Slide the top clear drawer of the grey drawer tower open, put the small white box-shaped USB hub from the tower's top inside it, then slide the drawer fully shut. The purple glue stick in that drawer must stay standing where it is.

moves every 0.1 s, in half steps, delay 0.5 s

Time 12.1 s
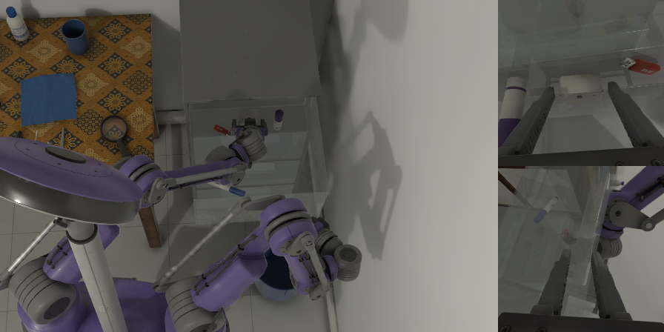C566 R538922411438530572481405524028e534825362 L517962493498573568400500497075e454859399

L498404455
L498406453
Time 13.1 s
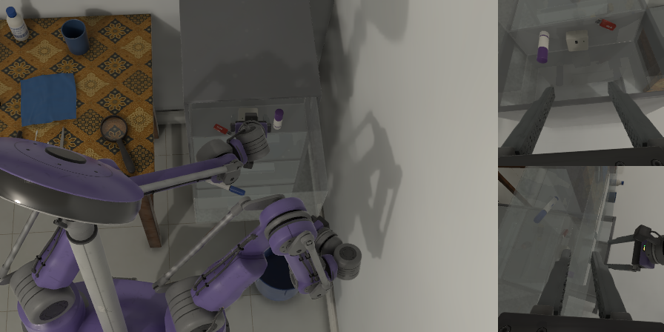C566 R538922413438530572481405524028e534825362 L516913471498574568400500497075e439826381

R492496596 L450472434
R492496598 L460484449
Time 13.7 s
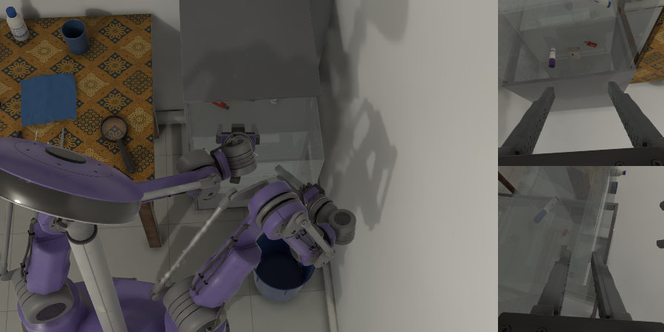C566 R536922437438530572481405524028e529826371 L506891450498573568400500497075e422811366

R490498583
R491498567
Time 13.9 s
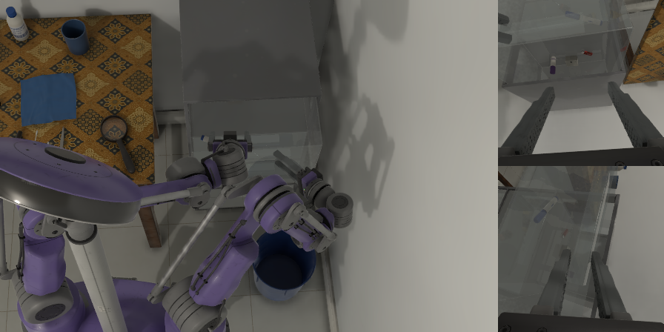C566 R535922448438530572481405524028e527827375 L502889445498573568400500497075e416809363

R492500550
R493500534
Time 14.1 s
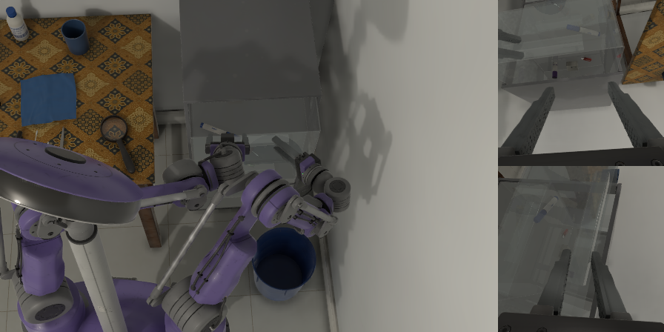C566 R534922456438530572481405524028e525828378 L501889444498573568400500497075e414808362

R495500523
R495500522
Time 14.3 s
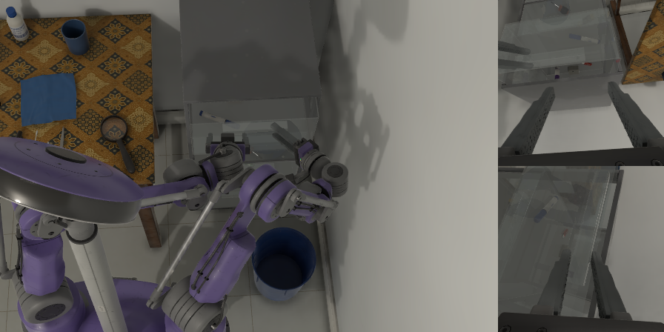C566 R533922469438530572481405524028e524830382 L502889444498573568400500497075e414808362

R495500522
R494500517
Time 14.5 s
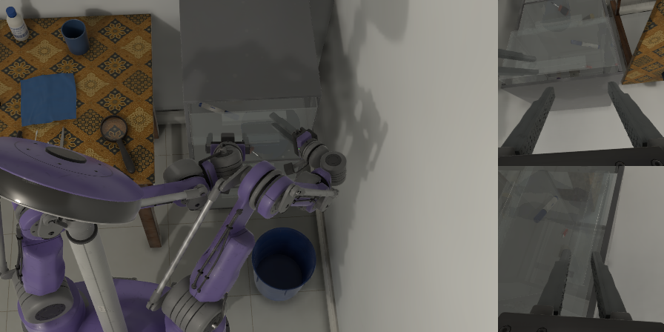C566 R532922476438530572481405524028e523832385 L502889444498573568400500497075e414808362

R496500513
R496500513 L498500499
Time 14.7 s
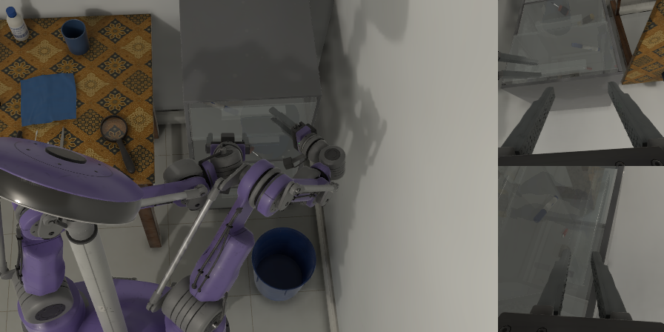C566 R532922479438530573481405524028e523833386 L502889444498573568400500497075e414808362

hold
hold
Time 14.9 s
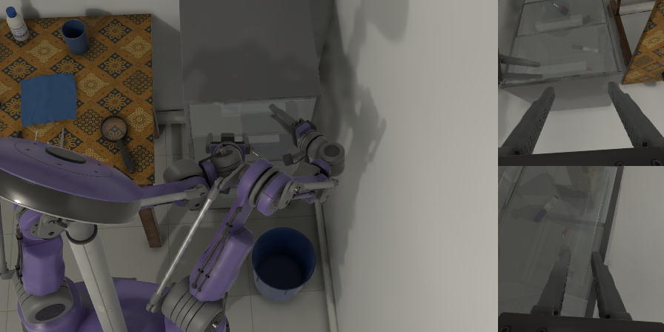C566 R532922482438530573481405524028e523834387 L502889444498573568400500497075e414808362

hold
R495500515
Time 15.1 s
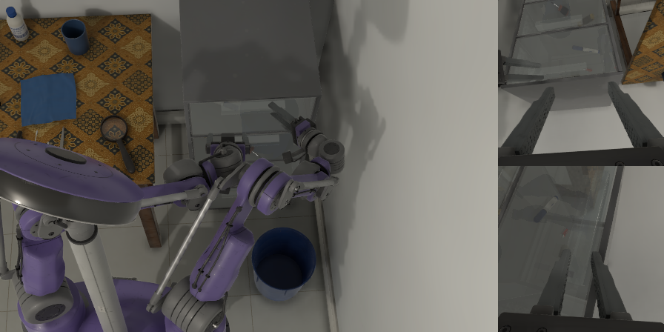C566 R532922483438530572481405524028e523834388 L502889444498573568400500497075e414808362

hold
L498502506
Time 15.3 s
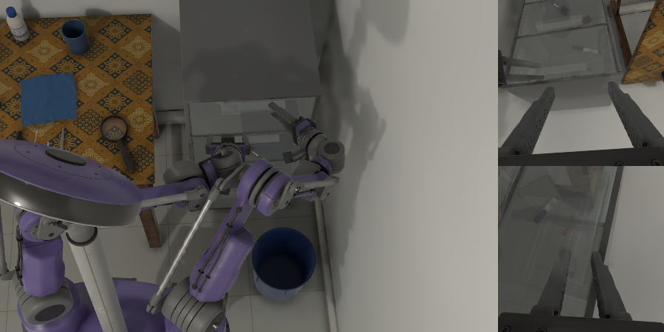C566 R532922483438530572481405524028e523835388 L502889444498573568400500497075e414808362

hold
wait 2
R497500510501500498517
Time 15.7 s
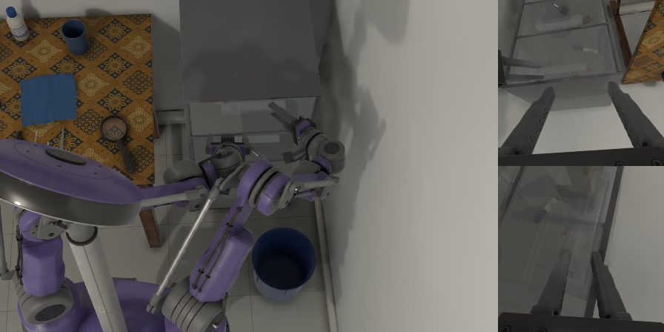C566 R532922483438530572481405524028e523835388 L502889444498573568400500497075e414808362

R498500506501500498527
R499502502
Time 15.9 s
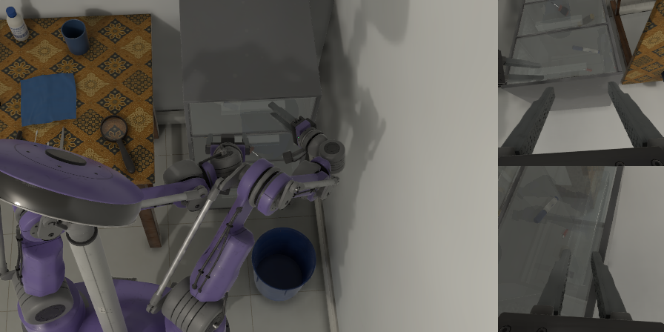C566 R532922483438530572481405524028e523835388 L502889444498573568400500497075e414808362

hold
L501498498
hold
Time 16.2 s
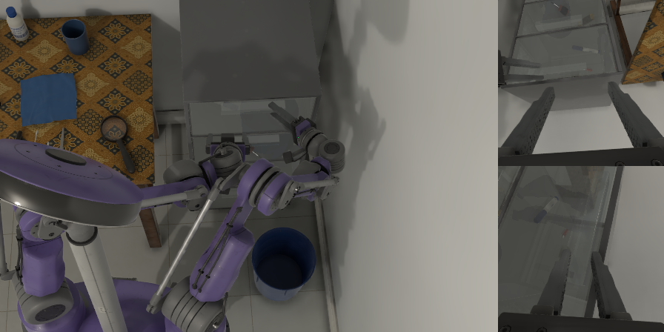C566 R532922483438530572481405524028e523835388 L502889444498573568400500497075e414808362

R503498490
R507492477
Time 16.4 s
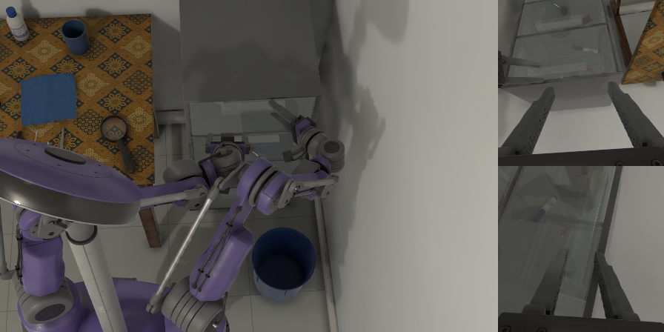C566 R531922484438530572481405524045e523834388 L501889444498573568400500497075e414808362

R514482456
R519472441
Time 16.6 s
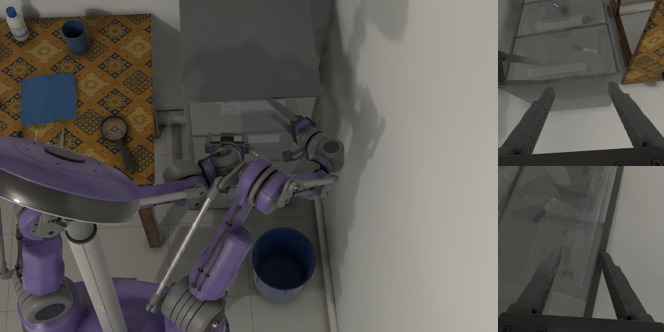C566 R531922484438530572481405524055e523834388 L501890444498573568400500497075e414808362

R522466438
R520466443
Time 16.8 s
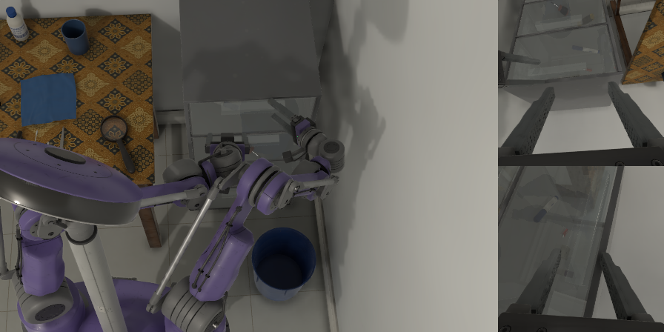C566 R532922483438531572480405523055e523834388 L501889444498573568400500497075e414808362

R513472458
R509482473
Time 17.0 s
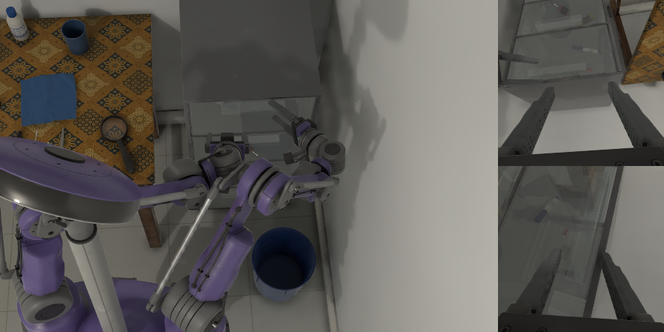C566 R533921481438531572480405524055e523833387 L501889444498573568400500497075e414808362

R504492487
hold
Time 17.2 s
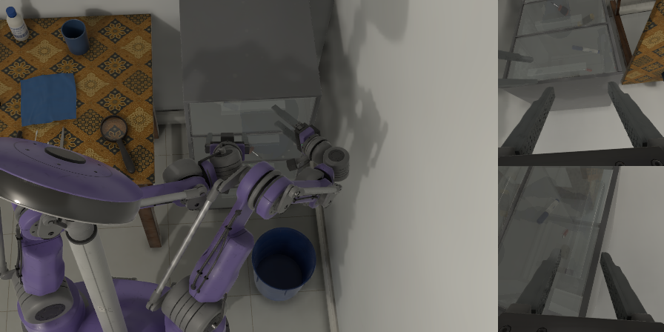C566 R535918475438531572480405524055e523830383 L501889444498573568400500497075e414808362

hold
hold
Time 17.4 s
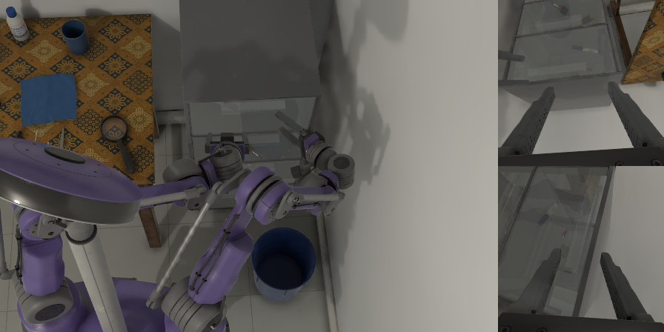C566 R536915470438531572480405524055e522827379 L501889444498573568400500497075e414808362

hold
hold
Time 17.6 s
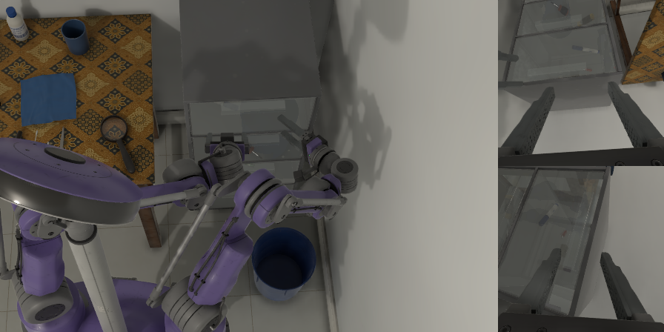C566 R538912465438531572480405524055e522825377 L501889444498573568400500497075e414808362

hold
hold
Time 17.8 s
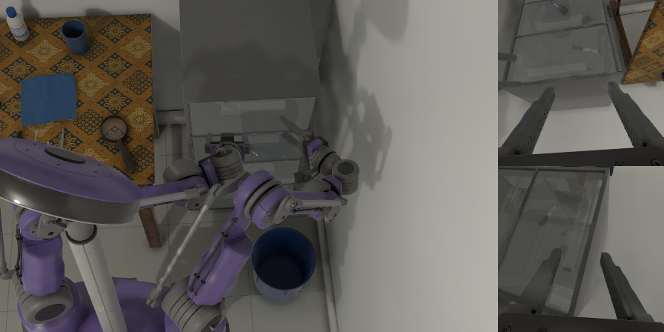C566 R538912464438531572480405524055e522825377 L501889444498573568400500497075e414808362

hold
hold
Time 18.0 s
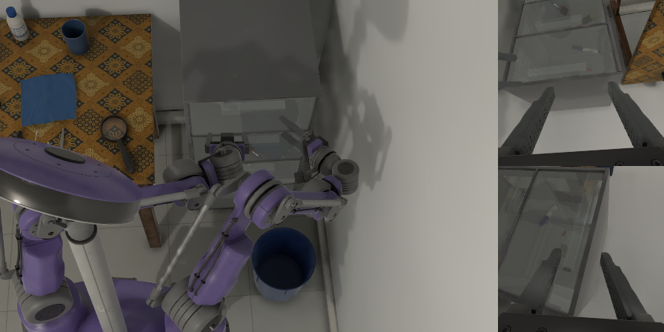C566 R538912464438531572480405524055e522825377 L501889444498573568400500497075e414808362

hold
hold
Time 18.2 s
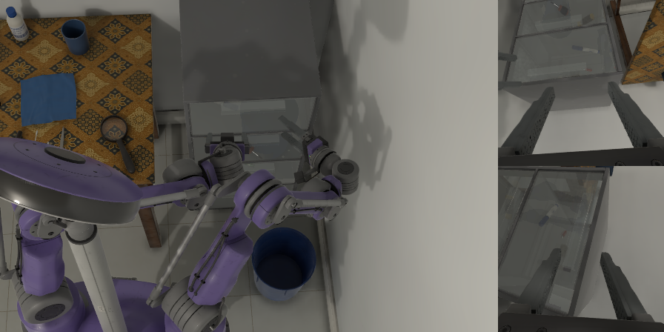C566 R538912464438531572480405524055e522825377 L501889444498573568400500497075e414808362

hold
hold
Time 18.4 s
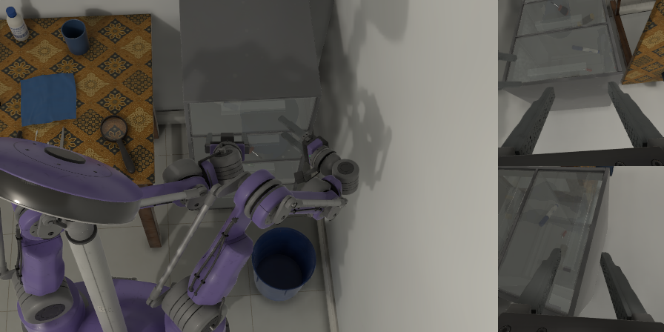C566 R538912464438531572480405524055e522825377 L501889444498573568400500497075e414808362

done
